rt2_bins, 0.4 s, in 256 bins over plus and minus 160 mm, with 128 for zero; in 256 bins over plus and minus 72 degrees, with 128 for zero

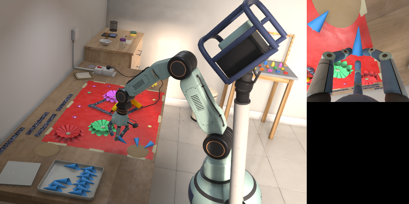R 445 -169 827, 11 -3 -99, 78 62 7, 32, tips 0 -24 147, 18 11 146, -23 13 147. Base. Camera 218 1137 1722, 4 -89 -45, -99 -11 13

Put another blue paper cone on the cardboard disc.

0 103 95 99 128 128 124 202 128 128 128 128 128 128 128 128 128 128 128 128
